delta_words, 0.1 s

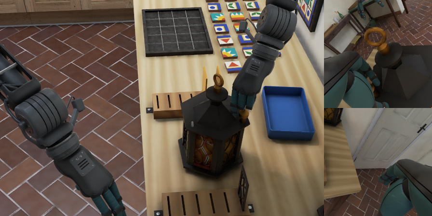R -125 747 511, 1 100 0, 77 -1 -63, 96, tips 15 -12 123, 21 106 124, 4 106 125, -13 107 122. L 203 757 803, 0 100 -1, 55 1 84, 22, tips 15 -21 124, 15 -73 125, 7 -44 74, -10 -40 66. Base. Camera 1752, 0 69 72, 100 0 0

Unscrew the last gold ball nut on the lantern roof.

L right 13 near 9 tipaway 0 close 1t500500500i500500500m500499499r500499500 B500500500
